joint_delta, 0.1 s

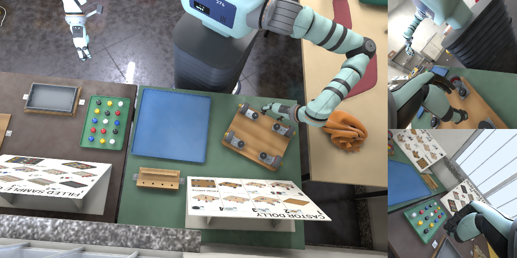R joints 47 102 -42 123 101 -37 16, 472 -296 212, 14 8 -99, 81 57 17, 0, tips 9 36 102, 19 38 104, 2 42 106. L joints -34 72 29 121 142 -90 -57, 246 392 96, 0 -5 -100, -5 100 -5, 49, tips 12 -8 105, 17 -70 106, 3 -70 105. Torso joints 208. Base. Camera 779 283 1065, -31 -12 -94, -52 85 6

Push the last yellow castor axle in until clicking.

R500501500500500501499500t500500500i500499500m501499499 L545480440546496549512500t500500500i500500500m500500500 B500500500
